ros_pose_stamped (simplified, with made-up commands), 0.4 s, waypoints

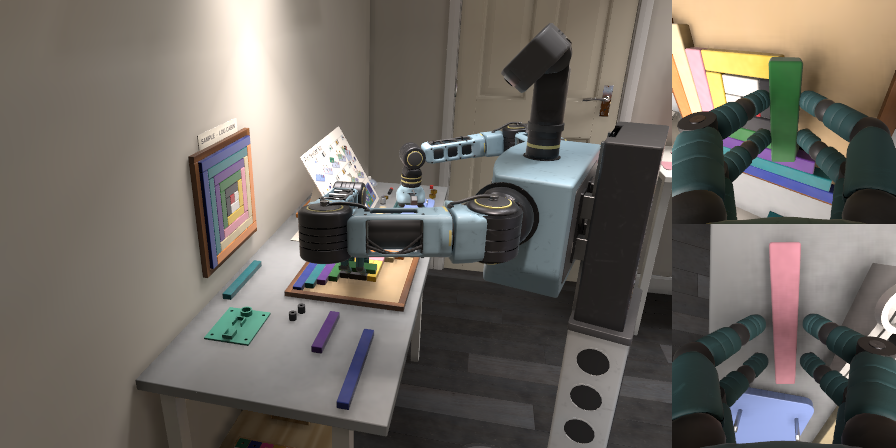R 466 -313 41, 0 0 -100, 85 53 0, 28, tips 19 -22 131, 19 22 131, -19 22 131, -19 -22 131. L 452 23 65, 10 -34 -94, -28 89 -35, 20, tips 18 19 131, 19 -17 131, -19 -18 131, -19 18 131. Base. Camera -154 1069 675, 50 -78 -38, -85 -53 -1
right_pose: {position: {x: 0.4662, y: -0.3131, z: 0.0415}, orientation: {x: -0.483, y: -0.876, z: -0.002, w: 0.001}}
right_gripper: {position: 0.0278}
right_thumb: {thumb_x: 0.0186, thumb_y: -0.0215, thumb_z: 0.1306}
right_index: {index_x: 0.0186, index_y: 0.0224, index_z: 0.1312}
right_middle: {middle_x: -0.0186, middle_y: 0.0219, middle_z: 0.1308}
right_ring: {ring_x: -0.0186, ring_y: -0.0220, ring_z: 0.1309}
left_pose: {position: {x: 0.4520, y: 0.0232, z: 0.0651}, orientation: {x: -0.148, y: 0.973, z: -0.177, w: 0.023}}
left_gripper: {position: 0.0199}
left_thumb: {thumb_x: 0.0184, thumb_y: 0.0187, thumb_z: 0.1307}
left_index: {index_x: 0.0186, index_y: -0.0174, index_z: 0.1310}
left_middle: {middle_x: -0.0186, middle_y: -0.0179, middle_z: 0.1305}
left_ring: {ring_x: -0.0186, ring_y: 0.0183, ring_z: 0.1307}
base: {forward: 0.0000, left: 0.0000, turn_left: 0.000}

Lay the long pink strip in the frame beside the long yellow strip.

right_pose: {position: {x: 0.4665, y: -0.3127, z: 0.0421}, orientation: {x: -0.483, y: -0.876, z: -0.001, w: 0.000}}
right_thumb: {thumb_x: 0.0186, thumb_y: -0.0217, thumb_z: 0.1306}
right_index: {index_x: 0.0186, index_y: 0.0219, index_z: 0.1312}
right_middle: {middle_x: -0.0186, middle_y: 0.0220, middle_z: 0.1308}
right_ring: {ring_x: -0.0186, ring_y: -0.0214, ring_z: 0.1308}
left_pose: {position: {x: 0.4515, y: 0.0208, z: 0.0516}, orientation: {x: -0.141, y: 0.973, z: -0.181, w: 0.024}}
left_gripper: {position: 0.0050}
left_thumb: {thumb_x: 0.0184, thumb_y: 0.0156, thumb_z: 0.1299}
left_index: {index_x: 0.0186, index_y: -0.0116, index_z: 0.1293}
left_middle: {middle_x: -0.0186, middle_y: -0.0127, middle_z: 0.1289}
left_ring: {ring_x: -0.0186, ring_y: 0.0129, ring_z: 0.1291}
base: {forward: 0.0002, left: 0.0002, turn_left: 0.000}
